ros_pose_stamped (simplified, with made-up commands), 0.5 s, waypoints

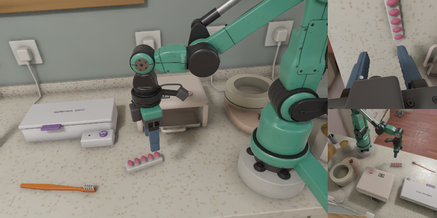R 262 -48 110, 0 0 -100, 15 -99 0, 40. Camera 273 343 461, -9 -81 -58, -99 14 -5
pose: {position: {x: 0.2620, y: -0.0479, z: 0.1099}, orientation: {x: -0.997, y: -0.077, z: 0.001, w: 0.000}}
gripper: {position: 0.0400}

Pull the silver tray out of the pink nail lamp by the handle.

pose: {position: {x: 0.2813, y: -0.0776, z: 0.0480}, orientation: {x: -0.993, y: -0.119, z: -0.003, w: -0.001}}
